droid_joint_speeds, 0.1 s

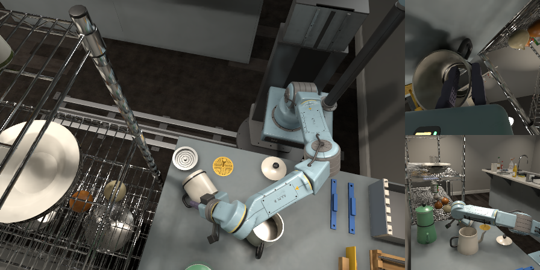R joints -10 62 -72 63 -143 -79 -56, 623 -329 59, -22 -70 -68, 69 -60 40, 22. Torso joints 302. Camera 799 -265 918, -44 -10 -89, -23 97 0

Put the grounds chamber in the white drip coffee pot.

[0.00, 0.00, 0.00, 0.01, 0.00, 0.01, -0.01, 1.00, 0.000]
